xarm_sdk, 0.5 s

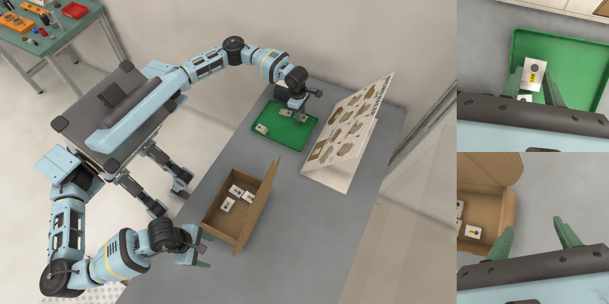R 605 -180 947, 43 23 -88, 45 -89 -1, 70. L 586 532 864, 26 0 -97, -2 -100 0, 36. Base. Camera 814 -254 1864, -34 39 -86, 82 56 -7
right.set_servo_cartesian([604.8, -180.2, 947.3, -179.1, -28.8, 26.2])
right.set_gripper_position(541)
left.set_servo_cartesian([586.1, 532.1, 863.6, -180.0, -14.8, -1.0])
left.set_gripper_position(274)
base.move(0.0, 0.0, 0.0)

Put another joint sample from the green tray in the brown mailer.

right.set_servo_cartesian([604.5, -180.7, 947.6, -179.1, -28.9, 26.2])
left.set_servo_cartesian([581.6, 429.5, 900.0, -179.9, -14.6, -1.0])
left.set_gripper_position(198)
